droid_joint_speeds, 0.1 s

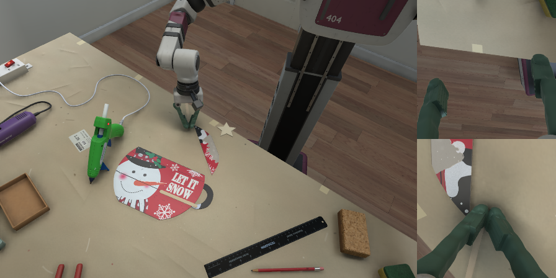R joints -23 56 103 -120 61 -19, 272 -381 20, 24 9 -97, 36 -93 0, 0. L joints 47 42 49 -146 103 167, 532 383 157, 0 0 -100, 0 -100 0, 100. Torso joints 808. Camera 850 -210 710, -61 -11 -79, -25 97 6

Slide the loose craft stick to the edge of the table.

[0.01, -0.10, -0.12, -0.04, -0.03, -0.12, 1.00, 0.01, -0.01, -0.02, -0.01, 0.00, 0.00, 0.00, 0.000]
